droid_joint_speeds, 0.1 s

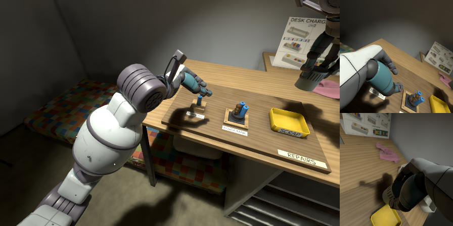R joints 12 115 28 112 -101 100 -64, 638 -549 210, -1 1 -100, 9 -100 -1, 48, tips 21 24 153, 30 92 155, 6 93 154. L joints 74 13 -38 128 29 -78 87, 653 -178 165, 4 -86 -51, -100 -5 0, 16, tips 21 -33 154, 23 -84 155, 9 -54 93. Torso joints 281. Base. Camera 260 -10 435, 72 -9 -69, -12 -99 0

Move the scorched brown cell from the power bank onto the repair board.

[-0.01, 0.01, 0.01, -0.03, 0.03, 0.00, 0.01, 0.72, 0.000, 0.000, 0.000, 0.000, 0.000, 0.000, 0.000, 0.000, 0.000, 0.32, -0.01, -0.56, -0.15, -0.08, 0.06, 0.38, 0.87, 0.000, 0.000, 0.000, 0.000, 0.000, 0.000, 0.000, 0.000, 0.000, -0.002, 0.000, 0.000, 0.00]
